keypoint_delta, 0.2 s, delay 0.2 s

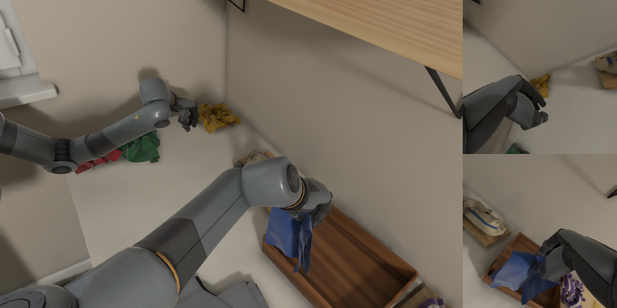R 164 527 434, 8 100 5, 81 -10 58, 0, tips 17 42 121, 24 57 124, 6 58 124, -13 53 121. L -123 615 888, 7 99 12, -49 14 -86, 10, tips 17 -33 124, 25 -60 125, 6 -60 125, -14 -61 121. Camera 740, 2 64 77, 100 -3 0

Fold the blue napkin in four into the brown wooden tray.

R473503480496500497496501497t501512495i499490496m500496498r500500500 L500500500498501496502500504t500500500i500499500m500500500r500500500
